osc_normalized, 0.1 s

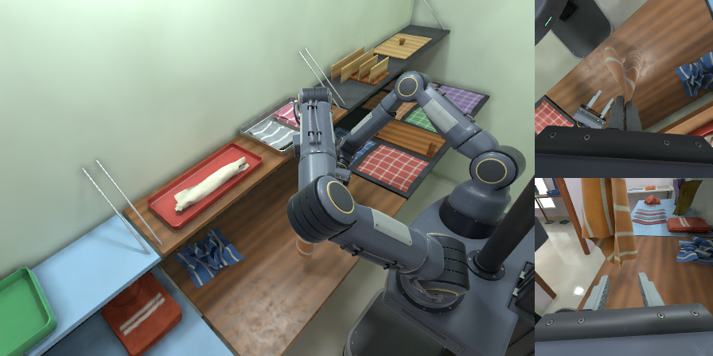R 469 28 194, -24 91 -35, 97 25 0, 44. L 438 145 425, 0 0 -100, 68 73 0, 2. Base. Camera 50 659 1013, 55 -48 -69, -72 -69 -10

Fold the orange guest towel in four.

[0.000, 0.000, 0.000, 0.000, 0.000, 0.000, 0.20, 0.000, 0.000, 0.000, 0.000, 0.000, 0.000, 1.00, 0.000, 0.000, 0.000]
